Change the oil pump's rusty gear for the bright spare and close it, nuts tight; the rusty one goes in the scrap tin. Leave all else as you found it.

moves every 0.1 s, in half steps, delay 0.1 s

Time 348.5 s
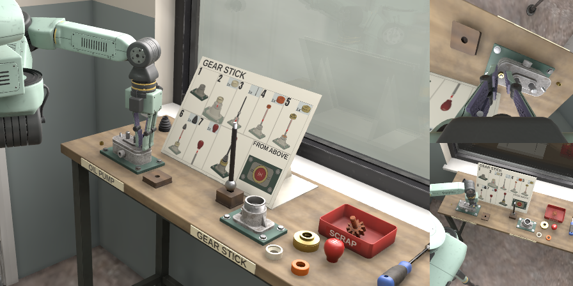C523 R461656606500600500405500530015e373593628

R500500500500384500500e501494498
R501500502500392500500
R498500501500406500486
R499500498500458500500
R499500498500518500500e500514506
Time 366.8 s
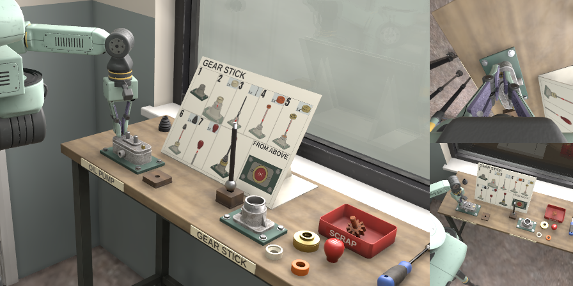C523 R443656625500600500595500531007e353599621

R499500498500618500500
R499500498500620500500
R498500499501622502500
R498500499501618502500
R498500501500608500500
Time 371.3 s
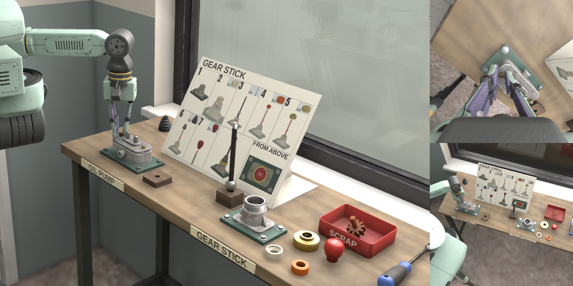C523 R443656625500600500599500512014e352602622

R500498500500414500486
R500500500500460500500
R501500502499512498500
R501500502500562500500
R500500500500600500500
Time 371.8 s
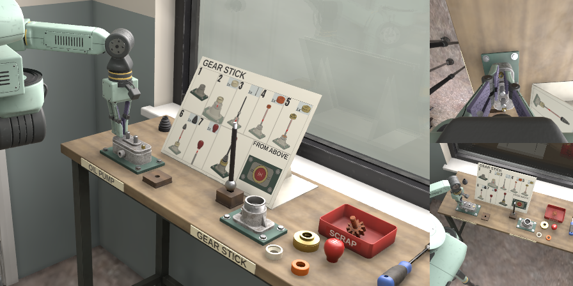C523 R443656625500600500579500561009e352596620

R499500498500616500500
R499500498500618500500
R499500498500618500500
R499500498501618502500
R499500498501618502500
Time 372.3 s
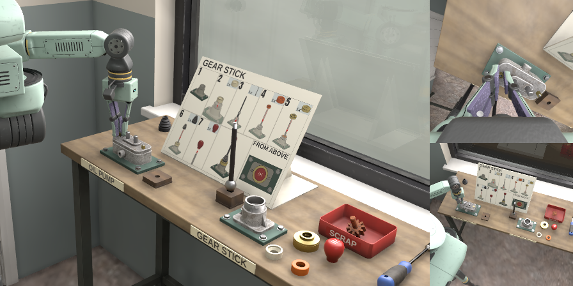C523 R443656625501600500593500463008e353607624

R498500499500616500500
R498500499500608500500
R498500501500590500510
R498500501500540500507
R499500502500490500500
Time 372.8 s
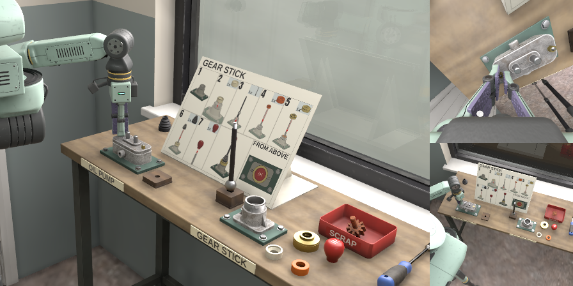C523 R443656624501600500519500402009e354616626

R501500502501436502500
R500500500500400500500e498462492
R502500499500384500500
R500498500500380500500
R500500500500380500500
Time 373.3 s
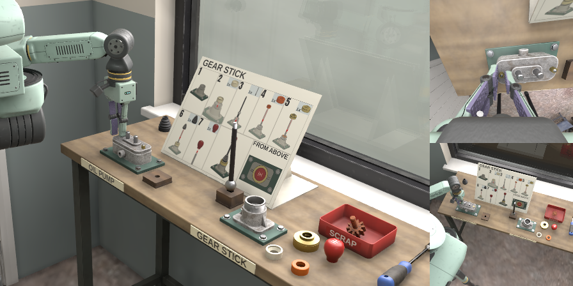C523 R443656624500600500571500430014e354610624

R500500500499380498500
R500500500499380498500
R500500500500386500500
R500500500500394500500
R500498500500410500486
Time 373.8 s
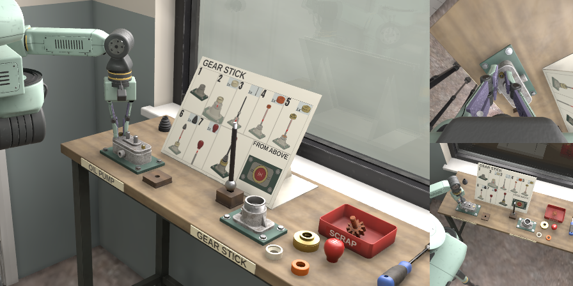C523 R443656624500600500595500532014e353600622

R500500500499458498500
R501500502500512500500
R500500500500564500500
R499500498500602500500
R499500498500616500500e503536511
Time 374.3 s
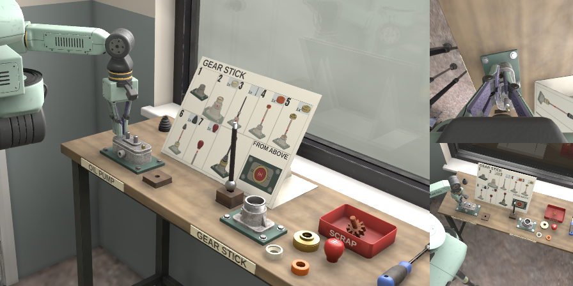C523 R443656625500600500588500548008e352598621

R499500498500620500500
R499500498500618500500
R499500498501618502500
R498500499501618502500e504516505
R498500499500616500500e497494497
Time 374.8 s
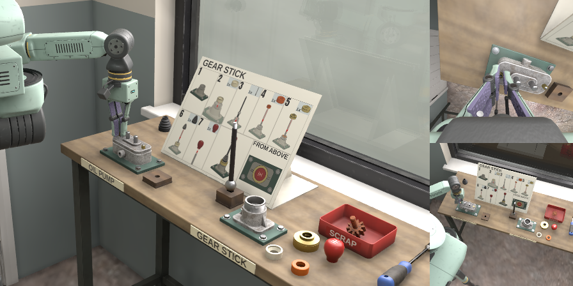C523 R443656624500600500582500443006e353609624

R498500499500608500500
R498500499501590502500
R498500501501554502500
hold
R500500500500502500500
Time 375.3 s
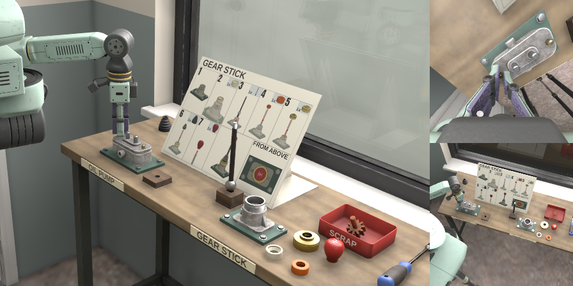C523 R443656624500600500511500401006e354611625

hold
R500500500500498500510
R498500501500486500508
R499500502500468500500
R501500502500434500500
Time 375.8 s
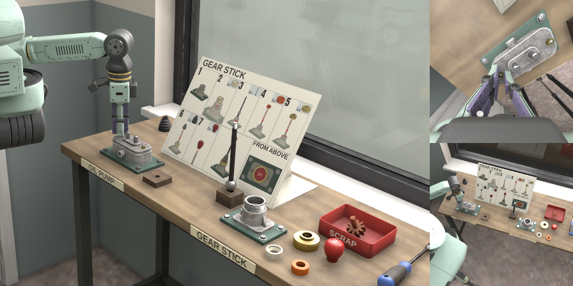C523 R442656624500600501517500401014e353611625

R500500500500402500500
R500500500500384500500e495458489
R500500500499380498500
R500498500499382498500
R500500500498384501500
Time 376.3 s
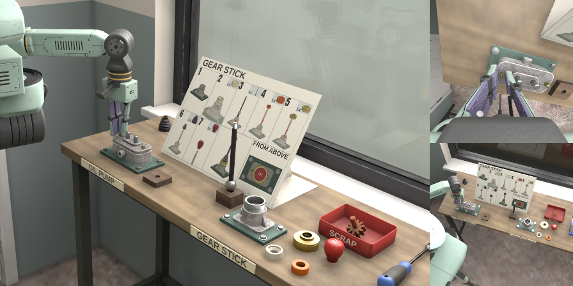C523 R443656625500600501591500458015e352603622

R500500500500382500500e497454484
R500500500500384500500
R500498500499392498500e500470487
R501498502499412498486e498502499
R501500502500458500500
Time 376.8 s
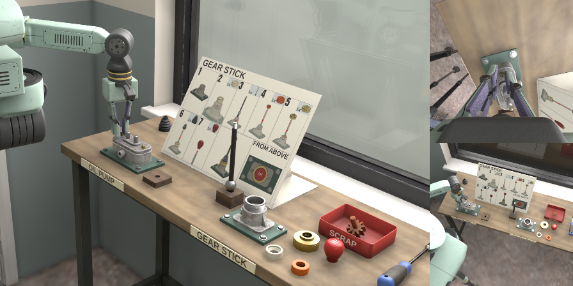C523 R443656625500600500582500557015e352592619

R502500501500510500500
R502500499500564500500
R499500498500602500500
R499500498500614500500
R499500498500620500500
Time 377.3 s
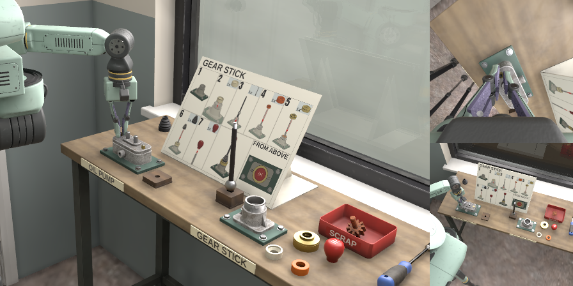C523 R443656625500600500598500518007e352598621

R499500498500618500500
R499500498500618500500
R498500499500618500500
R498500499500616500500
R498500499501606502500
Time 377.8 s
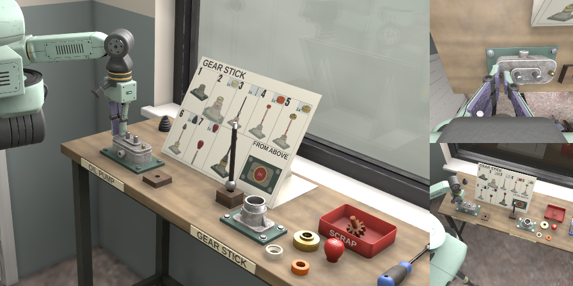C523 R443656624501600500560500420007e353610624

R498500499501586502510
R498500501500540500508
R499500502500488500500
R501500502500436500500
R502500499500400500500e491464492
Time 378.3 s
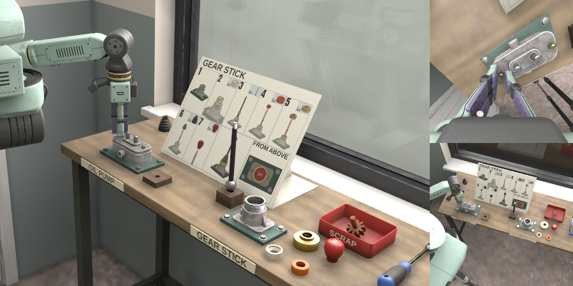C523 R442656625500600500527500404015e354615625

R500500500500384500500
R500500500500382500500
R500500500500380500500
R500500500500382500500
R500500500499380498500
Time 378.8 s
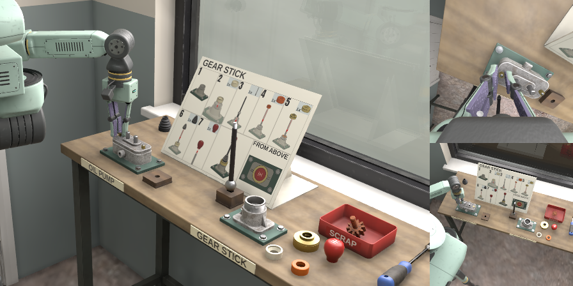C523 R442656624500600500598501479015e353605623

R500500500499384498500
R500498500500392500500
R500500500500414500485
R501500502500458500500
R501500502500512500500
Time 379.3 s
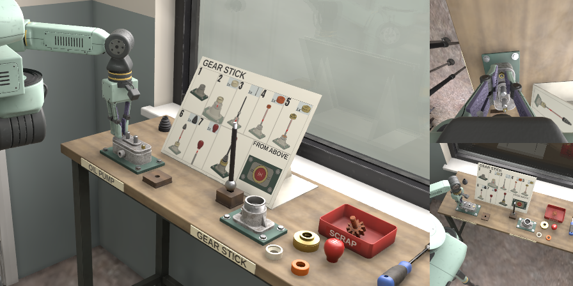C523 R443656624500600500575500566013e352595620

R502500501500564500500e500520508
R499500498500600500500
R499500498500616500500
R499500498500618500500
R499500498500620500500
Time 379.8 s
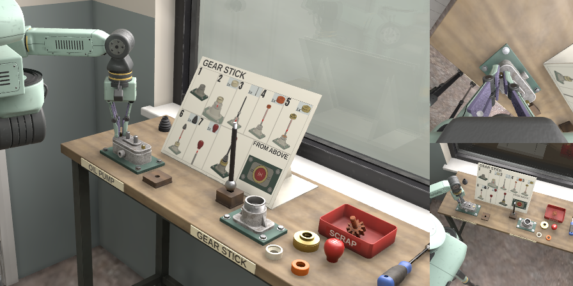C523 R443656625500600500600500498007e353601622

R499500498500620500500
R498500499500618500500
R498500499500616500500
R498500499501608502500
R498500499501588502510
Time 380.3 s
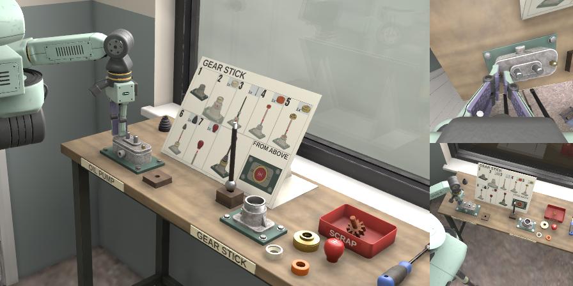C523 R443656624501600500543500410006e354613625

R498500501500542500508
R499500502500488500500
R501500502500436500500e496472495
R502500499500400500500
R500502500500384500500
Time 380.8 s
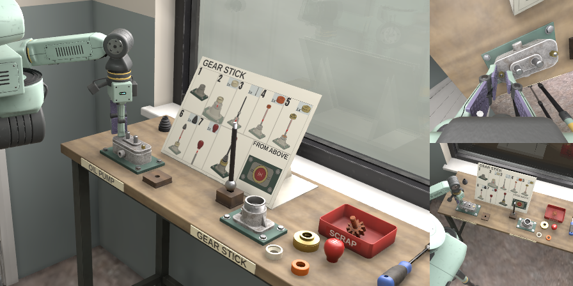C523 R442656624500600500546500411017e354614625

R501502502498382501500
R501500502500380500500
R500498500500380500500
R500498500500382500500
R500500500499384498500
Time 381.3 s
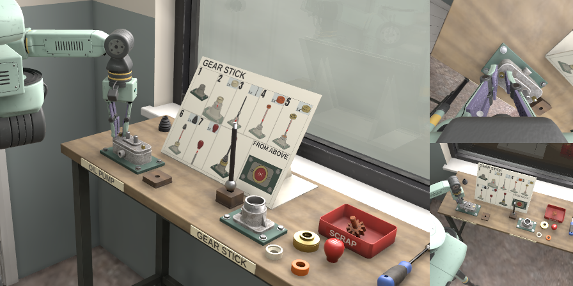C523 R442656625500600500600500500015e353604623

R500500500499390498500
R500500500500412500485e498462486
R500500500500458500500
R502500501500512500500
R502500501500564500500
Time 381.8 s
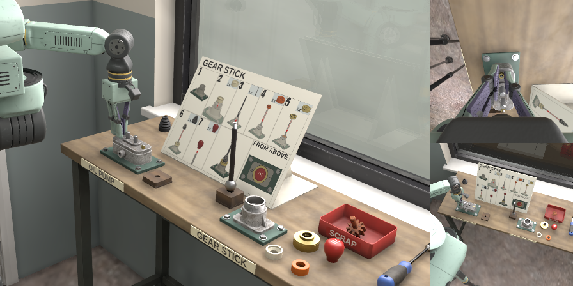C523 R443656625500600500576500565009e352595620

R499500498500602500500
R499500498500618500500
R499500498500618500500
R499500498500620500500
R499500498500618500500
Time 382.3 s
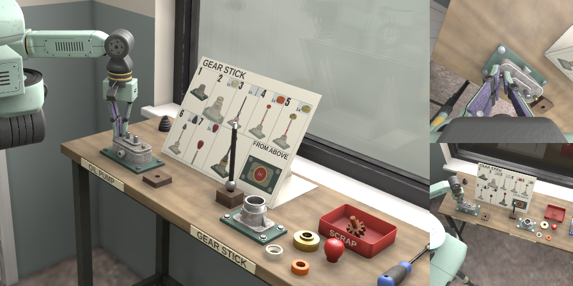C523 R443656625500600500597500475007e353604623

R498498499500620500500
R498498499501618502500
R498498499501606502500
R498498499500590500500
R498498501500552500500
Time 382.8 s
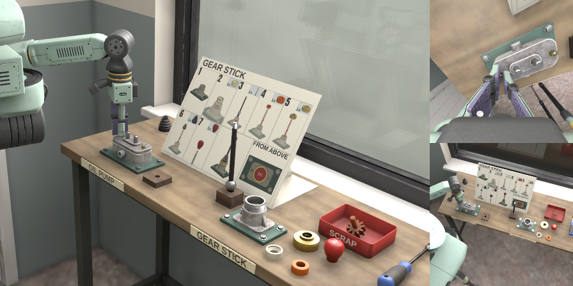C523 R443656624500600500526500403006e354614625

R500498500500518500500
hold
hold
hold
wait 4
R500496500500488500510
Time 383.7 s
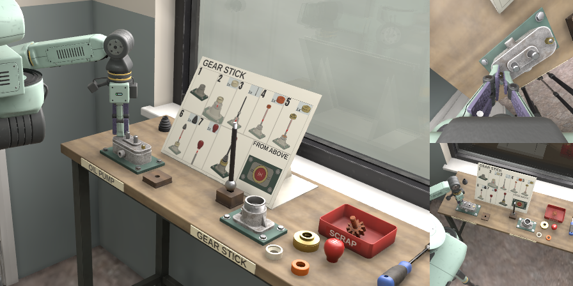C523 R443656624500600500511500401006e355616626

R501496502500468500508
R501498502500432500500e496472495
R500502500500400500500
R499500498500386500500
R500500500500382500500
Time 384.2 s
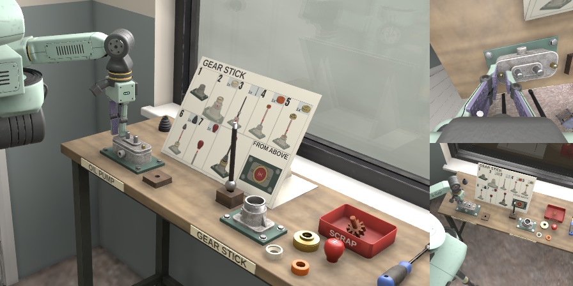C523 R443656624500600500564500423015e354611625

R500500500500380500500
R500500500499380498500
R500500500499382498500
R500500500500384500500
R500498500500394500500e500456485
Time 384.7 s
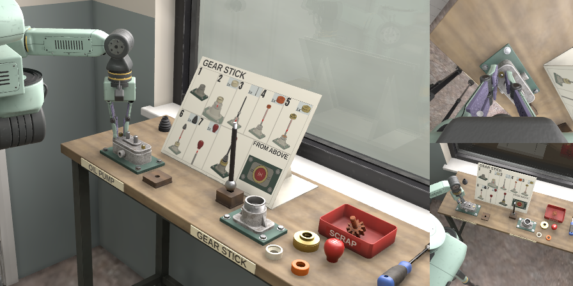C523 R443656624500600500597500524015e352602622

R501500502500414500486
R501500502500460500500
R501500502499512498500
R500500500499564498500
R499500498500600500500
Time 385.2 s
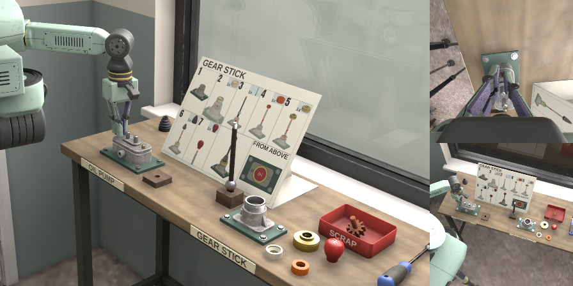C523 R443656625500600500582500557008e352596620

R499500498500616500500
R499500498500620500500
R499500498500620500500
R499500498501616502500
R499498498501620502500
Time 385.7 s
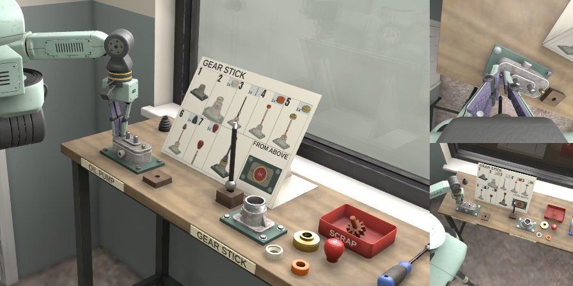C523 R443656624500600500589500455007e353607624

R498498499500620500500e506528507
R498498499500608500500
R498498501500592500510
R498498501500544500508
R500500500500490500500
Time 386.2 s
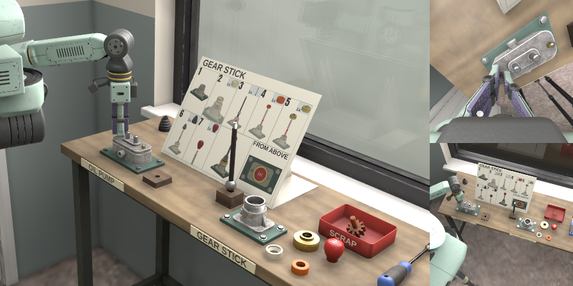C523 R443656624500600500515500401009e354615626

R500500500500436500500
R501500502500400500500
R500500500500386500500
R500500500500380500500
R500500500500380500500
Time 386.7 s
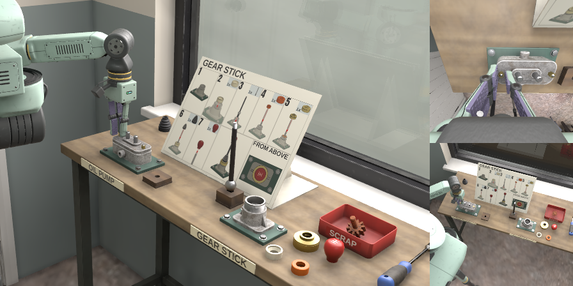C523 R443656624500600500578500437015e353610624

R500500500499380498500
R500500500499384498500e493458485
R500500500500386500500
R500498500500392500500
R501500502500412500485
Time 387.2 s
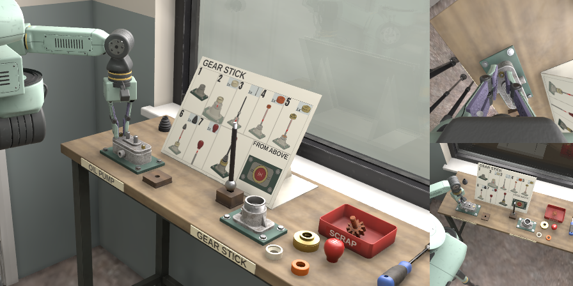C523 R443656624500600501591500541015e352599621

R501500502499458498500
R502500501499512498500
R500500500500564500500
R499500498500600500500
R499500498500614500500
